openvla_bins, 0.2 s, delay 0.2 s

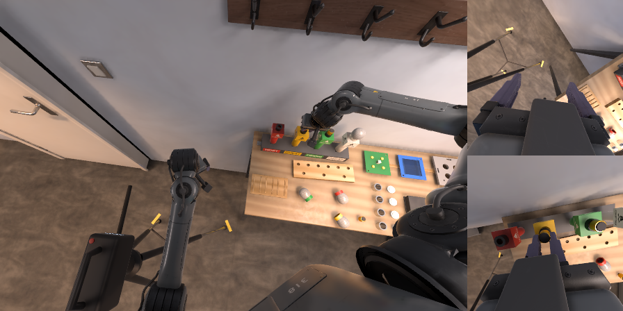R 311 -117 833, 5 7 100, 99 13 -6, 21. L -150 71 752, -6 26 96, 85 -49 19, 94. Base. Camera 967, 0 -36 -93

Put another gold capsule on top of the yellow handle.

128 128 129 128 128 128 42 128 128 128 128 128 128 255 128 128 128
